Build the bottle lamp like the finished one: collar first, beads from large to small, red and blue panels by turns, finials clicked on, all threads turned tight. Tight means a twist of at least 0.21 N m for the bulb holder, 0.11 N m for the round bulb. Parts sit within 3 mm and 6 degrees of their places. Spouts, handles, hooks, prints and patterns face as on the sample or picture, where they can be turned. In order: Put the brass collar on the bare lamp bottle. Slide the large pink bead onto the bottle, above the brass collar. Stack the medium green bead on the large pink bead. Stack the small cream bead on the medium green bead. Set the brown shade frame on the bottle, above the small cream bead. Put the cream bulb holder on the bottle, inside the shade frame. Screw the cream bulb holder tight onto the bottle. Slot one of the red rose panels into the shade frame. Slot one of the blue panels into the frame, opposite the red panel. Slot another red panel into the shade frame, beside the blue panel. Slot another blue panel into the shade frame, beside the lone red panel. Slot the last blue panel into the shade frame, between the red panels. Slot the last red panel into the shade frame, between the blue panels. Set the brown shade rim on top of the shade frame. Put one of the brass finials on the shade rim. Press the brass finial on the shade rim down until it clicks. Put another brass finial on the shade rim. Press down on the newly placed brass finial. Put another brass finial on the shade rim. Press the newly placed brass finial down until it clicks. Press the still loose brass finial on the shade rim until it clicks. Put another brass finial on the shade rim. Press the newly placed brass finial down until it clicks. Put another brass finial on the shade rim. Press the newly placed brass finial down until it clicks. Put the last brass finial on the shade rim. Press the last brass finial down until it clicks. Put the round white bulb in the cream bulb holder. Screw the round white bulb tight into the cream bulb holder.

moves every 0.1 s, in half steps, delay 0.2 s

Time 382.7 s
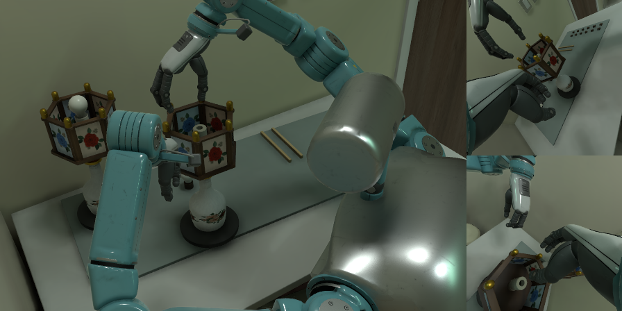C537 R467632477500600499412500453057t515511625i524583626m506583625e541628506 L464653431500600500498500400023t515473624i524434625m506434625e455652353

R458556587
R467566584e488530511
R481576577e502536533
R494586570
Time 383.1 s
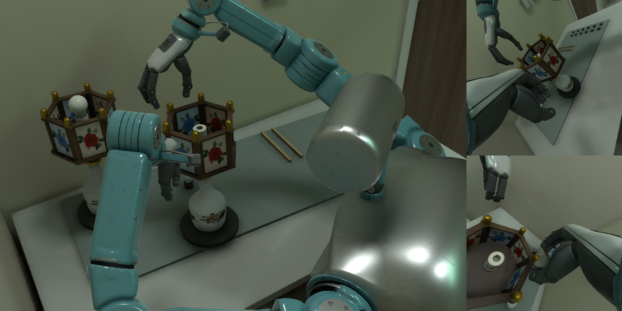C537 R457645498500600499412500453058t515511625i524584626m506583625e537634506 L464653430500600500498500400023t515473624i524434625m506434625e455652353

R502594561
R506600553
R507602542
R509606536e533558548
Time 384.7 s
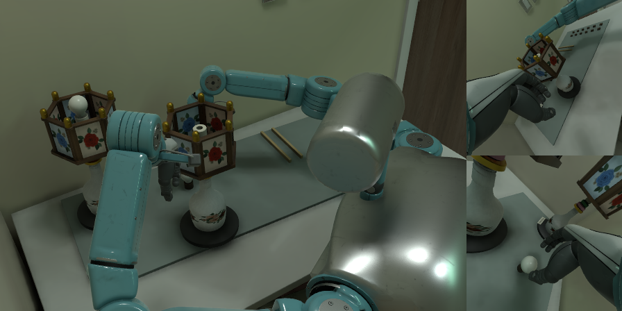C537 R459703519500600500412500453058t515511625i524584626m506583625e549667529 L464653430500600500498500400023t515473624i524434625m506434625e455652353

R500506500
R500514500
R502528501e503506503
R502540501
R500542500
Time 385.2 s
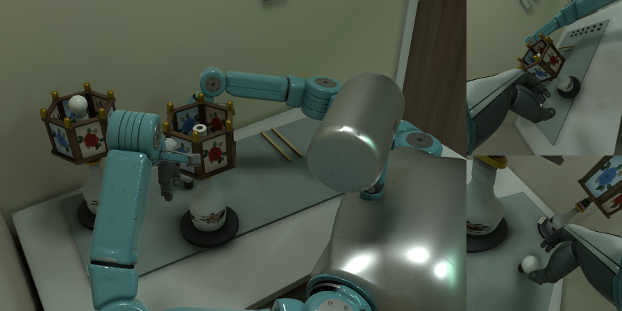C537 R459706519500600500412500453058t515511625i524584626m506583625e550668529 L464653431500600500498500400023t515473624i524434625m506434625e455652353

R498540499
R500530500
R501520498
R500510500
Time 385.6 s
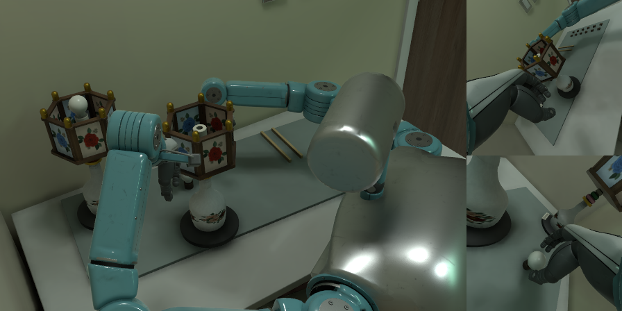C537 R459714519500600500412500453058t515511625i524584626m506583625e550672529 L464653431500600500498500400023t515473624i524434625m506434625e455652353

hold
hold
hold
Rt500506500i500495500m500495500
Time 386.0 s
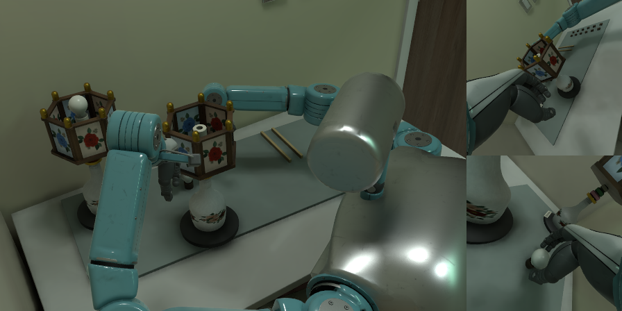C537 R459715519500600500412500453058t515511625i524584626m506583625e550672529 L464653430500600500498500400023t515473624i524434625m506434625e455652353

hold
Ri500495500m500495500
Rt500504500i500495500m500495500
Rt500504500i500495500m500495500
Rt500504500i500495500m500495500
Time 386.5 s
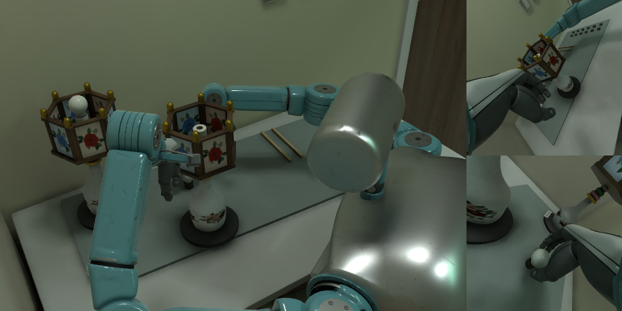C537 R459715519500600500412500453044t515517625i524577626m506576625e550672529 L464653430500600500498500400023t515473624i524434625m506434625e455652353

Rt500504500i500494500m500495500
Rt500504500i500494500m500495500
Rt500499500i500497500m501500500
Rt500505499i500498499m500499499
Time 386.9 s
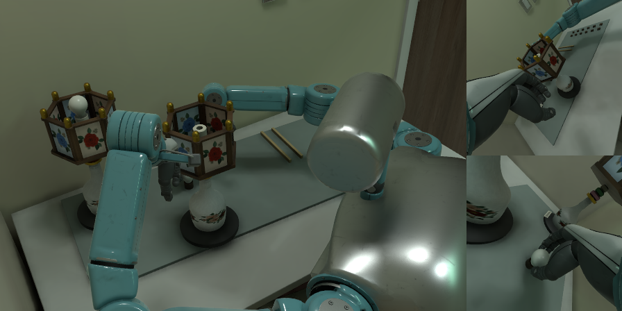C537 R459715519500600500412500453037t515519625i524571626m506571626e550672529 L464653430500600500498500400023t515473624i524434625m506434625e455652353

Rt501511498i500496499m500496499
Rt501515497i499494498m500494498
hold
Rt501514497i499493498m500493498
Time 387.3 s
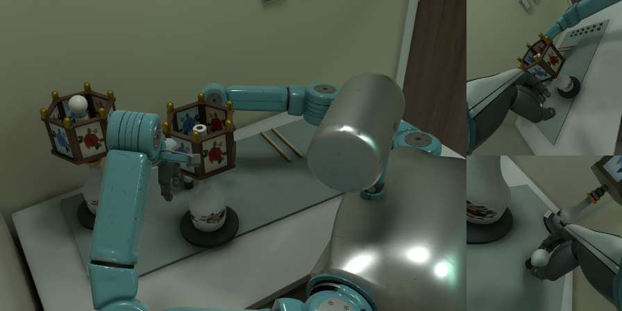C537 R459715519500600500412500453035t515521624i524571625m506571625e550672529 L464653431500600500498500400023t515473624i524434625m506434625e455652353

Ri499493499
hold
hold
R500492500
R500482500
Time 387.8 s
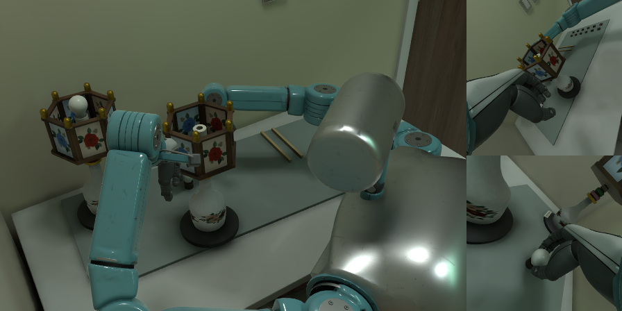C537 R459715519500600500412500453034t515521624i524571625m507571625e550672529 L464653430500600500498500400023t515473624i524434625m506434625e455652353

R500466500
R500452500
R498432499
R498416499500504500500e494454495
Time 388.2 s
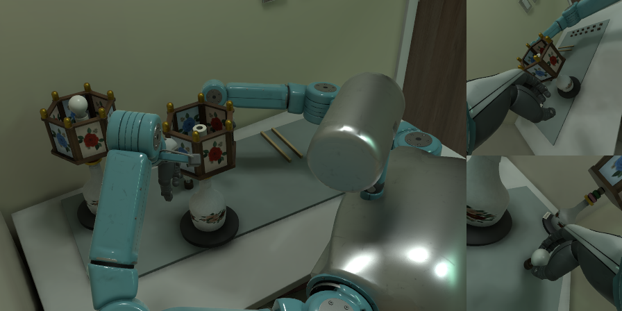C537 R459710519500600500412500453034t515521624i524571625m507571625e550670529 L464653431500600500498500400023t515473624i524434625m506434625e455652353

R497402497500506500500e492444491
R498394496500508500500e487442487
R496390492500508500500e485442480
R496390489500508500500e480440474
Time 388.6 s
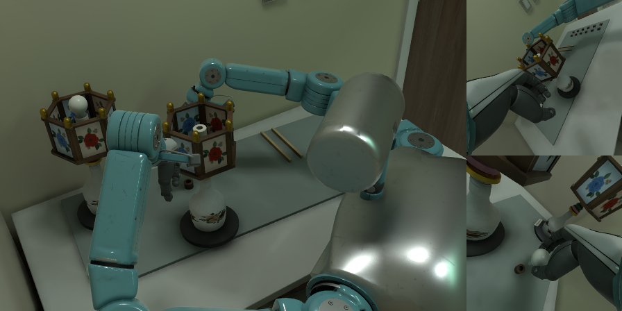C537 R459692519500600500410500456034t515521624i524571625m507571625e548659527 L464653431500600500498500400023t515473624i524434625m506434625e455652353

R496390486500508500500e478436467
R497390482500508500500
R499392476501510498500
R504394470501510498500
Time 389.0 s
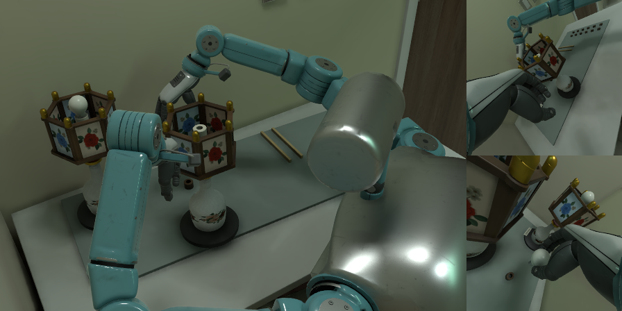C537 R458666516500600500408500462034t515521624i524571625m507571625e544646521 L464653430500600500498500400023t515473624i524434625m506434625e455651353

R512396463500508500500
R518400455500508500500
R527408447500508500500
R535416438500508500500
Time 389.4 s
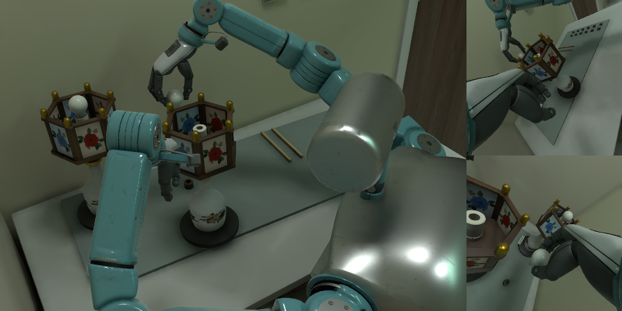C537 R460646509500600500406500467034t515521624i524571625m507571625e541634511 L464653430500600500498500400023t515473624i524434625m506434625e455652353

R542430429500508500500e529458490
R546448421500508500500e536464501
R544476420500508500500
R541502425500506500500
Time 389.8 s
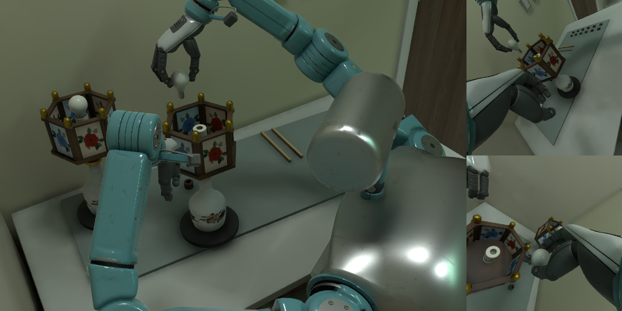C537 R469629493500600500404500474034t515521624i524571625m507571625e547625509 L464653430500600500498500400023t515473624i524434625m506434625e455652353

R530524444500504500500
R519534464
R508532484
R502522494
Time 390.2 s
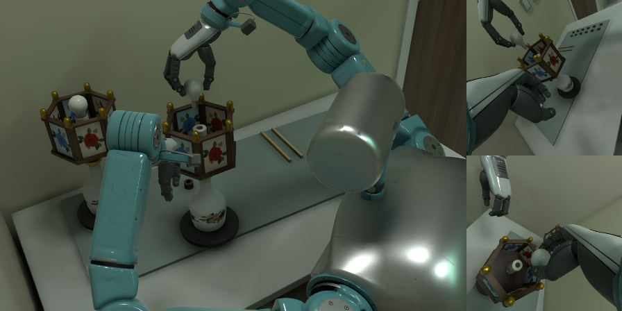C537 R475632481500600501403500477034t515521624i524571625m507571625e551625513 L464653430500600500498500400023t515473624i524434625m506434625e455652353

R498512499498500499500
hold
R500500500
hold
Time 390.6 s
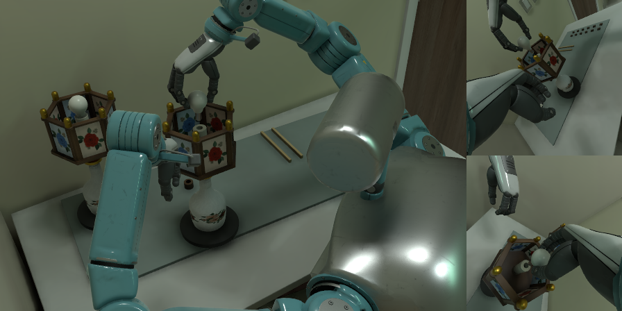C537 R475635480500600500403500477034t515521624i524571625m507571625e551627515 L464653430500600500498500400023t515473624i524434625m506434625e455652353

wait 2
R500510500
R500520500500500497500t502514498
R499524502
R497524500500500497500
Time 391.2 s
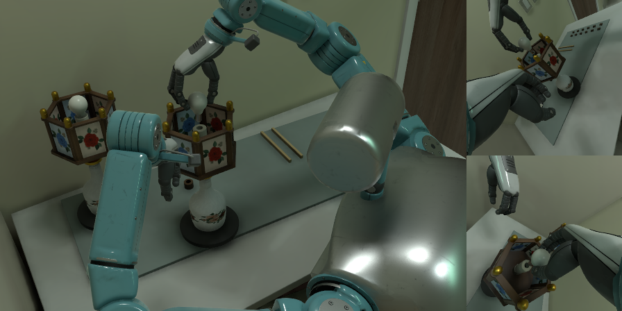C537 R476637480501600500403501477034t515521624i524571625m507571625e551628516 L464653430500600500498500400023t515473624i524434625m506434625e455652353

R498522499
R500518500e505504507
R500516500e508502506
R500514500
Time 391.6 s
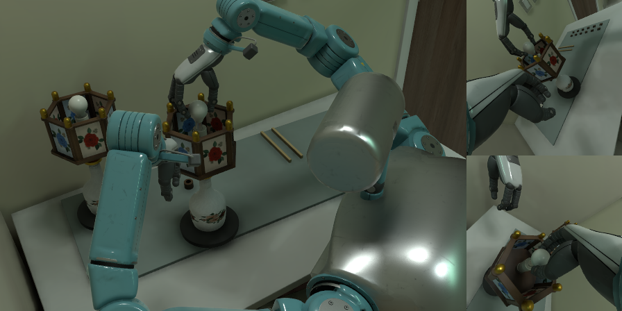C537 R475642480502600500403502477034t516521625i524571625m507571625e551629517 L464653430500600500498500400023t515473624i524434625m506434625e455652353

R500508500
hold
hold
R500504500500524500500
R500504500500550500500
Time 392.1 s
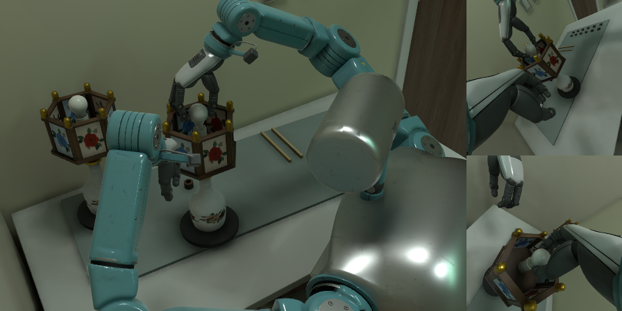C537 R475643480502600500403502477034t516521625i524571625m507571625e552630518 L464653430500600500498500400023t515473624i524434625m506434625e455652353

R501504498501576498500
R501504498501592498500e503452458
R501502498500602500500
R500500500502604501500
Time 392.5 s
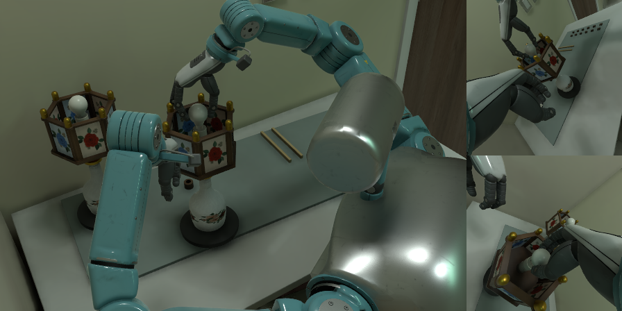C537 R475644480503600499401503517033t516522625i524570625m507570625e553623513 L464653431500600500498500400023t515473624i524434625m506434625e455652353

R500500500502606501500e471462422
R500500500500606500500
R498500499500604500500
R498500499503600500500e453494405
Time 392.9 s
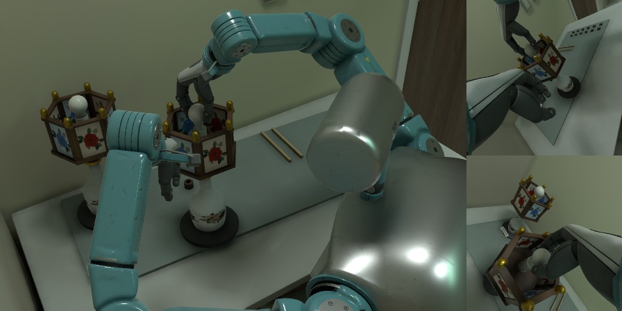C537 R475644480501600498440502580033t516522625i524570625m507570625e548615498 L464653430500600500498500400023t515473624i524434625m506434625e455652353

R500500500503584500500e469490405
R500500500502564501500e483488414
R500500500500536500500
hold
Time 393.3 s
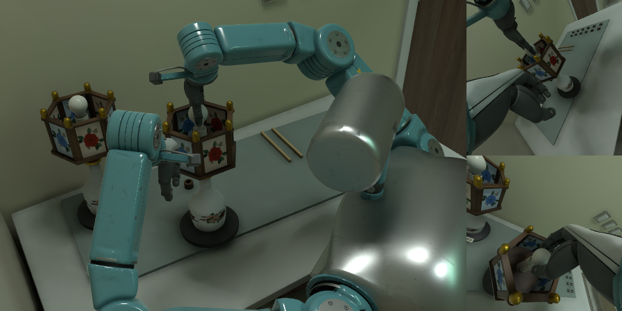C537 R475644480500600498506502600033t516522625i523570625m507570625e540614479 L464653430500600500498500400023t515473624i524434625m506434625e455652353

hold
hold
Rt501510498i500495499m499496499
R498498499500496500500t500503500i500498500m500498500
R498498499500494500500t500499500i500501500m500501500
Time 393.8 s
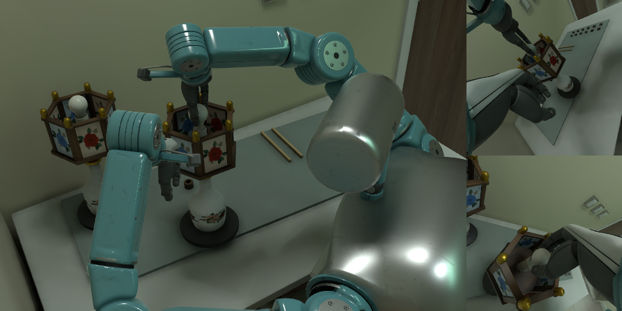C537 R475644480500600498512502599033t516522625i524570625m507570625e540614477 L464653430500600500498500400023t515473624i524434625m506434625e455652353

R500500500500490500500t500499500i500501500
R501500498500474500500t500498500i500502500m500502500e513496534
R501500498500452500500t500498500i500502500m500502500
R500500500499426502500t500495500i500505500m500506500
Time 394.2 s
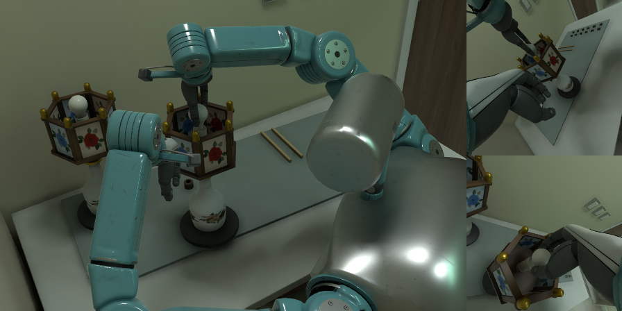C537 R475644480500600498506502600036t516520625i524572626m506572625e541613480 L464653430500600500498500400023t515473624i524434625m506434625e455652353

R499498502499406502500i500505500m500506500
R502498501500396500500m500503500
R502500501500396500500i500501500e546518589
R500500500498396499500
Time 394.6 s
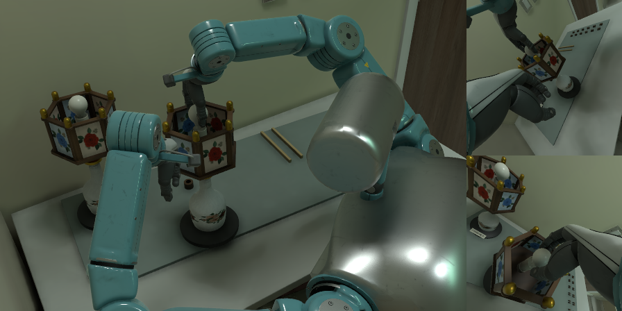C537 R475643480501600498451502587046t516516625i524577626m506578625e551612497 L464653430500600500498500400023t515473624i524434625m506434625e455652353

R500498500498396499500
R500500503498396499500e514548565
R500500503500396500500
R500498503499396502500
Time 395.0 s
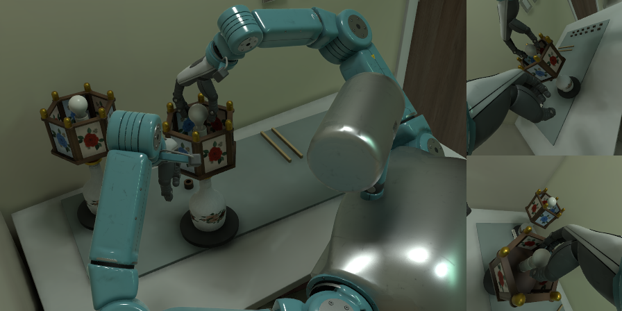C537 R476643480502600499404502529047t516516625i524578626m506578625e556620512 L464653430500600500498500400023t515473624i524434625m506434625e455652353

R499500502500396500500
R499500502500396500500e456542500
R497500500500398500500
R499500502500414500500e448516468
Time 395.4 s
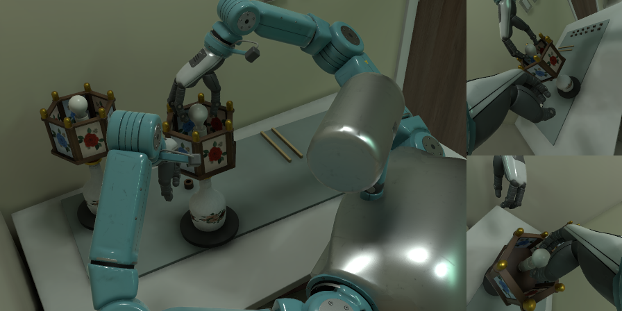C537 R476643480502600500410502456047t516515625i524578626m506578625e550631517 L464653431500600500498500400023t515473624i524434625m506434625e455652353

R500502500500434500500
R501500498502464501500
hold
R500500500501498498500
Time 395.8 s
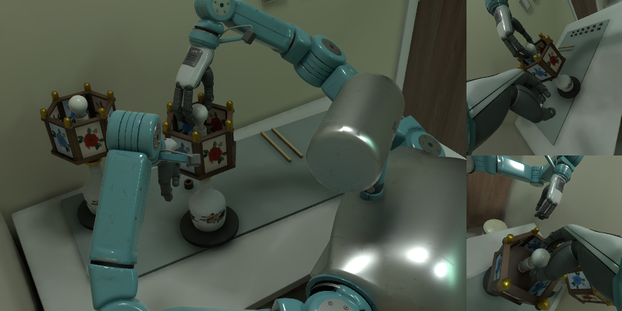C537 R475643480501600501449501414047t516515625i524578626m506578625e542634512 L464653430500600500498500400023t515473624i524434625m506434625e455652353

hold
R500500500500500500500
R500500500t500506500i500494500m500495500
R500500500500502500500
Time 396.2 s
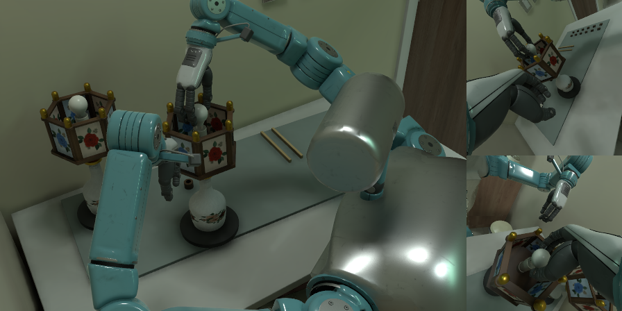C537 R475643480502600501450502413047t516515625i524578626m506578625e541634511 L464653430500600500498500400023t515473624i524434625m506434625e455652353

R500500500500504500500t499506500i500494500m500495500
Rt499506500i500499500m500495500
R499500502500504500500t500502499i500498499m500499499
R499500502500506500500t501506498i499495499m500497499
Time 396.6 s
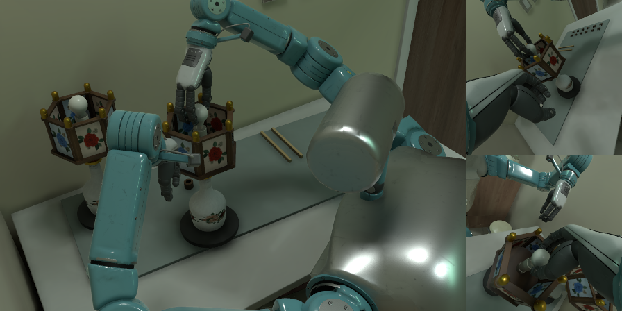C537 R475643480501600501449502414037t515521625i524573626m506573626e542634512 L464653430500600500498500400023t515473624i524434625m506434625e455652353

R500500500500518500500t501511497i499493498m500495498e518494512
R502500501500538500500t501514497i499492499m500494498
R502498501500564500500
R500498500500588500500e554470523
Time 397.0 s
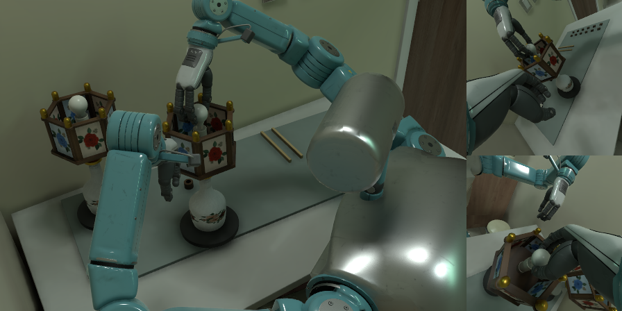C537 R475643480502600501441502420035t515522624i524572625m506572625e545633514 L464653430500600500498500400023t515473624i524434625m506434625e455652353

R500500500500602500500
R501500498500606500500
R500500500500606500500e533444472
R500500500500606500500
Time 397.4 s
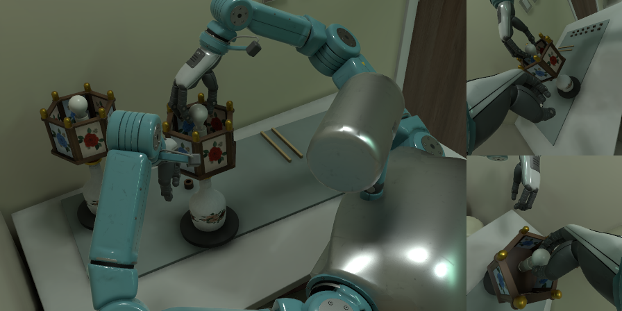C537 R475643480503600500404503471035t515522624i524571626m507572625e555625516 L464653430500600500498500400023t515473624i524434625m506434625e455652353

R501498498500608500500e490460448
R500498500502608501500
R498498499502606501500
R500498497502606501500e463472413
